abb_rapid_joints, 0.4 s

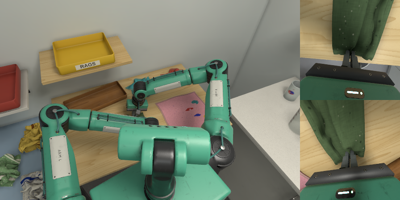R joints 100 46 -113 111 93 -61 -96, 551 -177 16, 7 20 -98, 35 91 21, 4. L joints 99 -7 -105 112 91 -84 96, 340 -105 17, 11 18 -98, -36 -91 -21, 5. Torso joints 621. Base. Camera -78 112 921, 57 -36 -74, -53 -85 1
T_ROB_R: MoveAbsJ [100.4,46.0,-112.6,111.2,93.0,-61.4,-96.1], vmax, fine, tool0;
T_ROB_R: g_MoveTo 4.1;
T_ROB_L: MoveAbsJ [98.5,-7.2,-104.9,112.0,91.2,-84.1,96.4], vmax, fine, tool0;
T_ROB_L: g_MoveTo 5.4;
Set_torso [621.4];
Set_base [0.0,0.0,0.0];

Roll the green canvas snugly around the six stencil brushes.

T_ROB_R: MoveAbsJ [100.5,46.1,-112.5,111.3,93.2,-61.6,-96.3], vmax, fine, tool0;
T_ROB_R: g_MoveTo 19.1;
T_ROB_L: MoveAbsJ [98.6,-7.1,-104.7,112.1,91.5,-84.3,96.4], vmax, fine, tool0;
T_ROB_L: g_MoveTo 16.4;
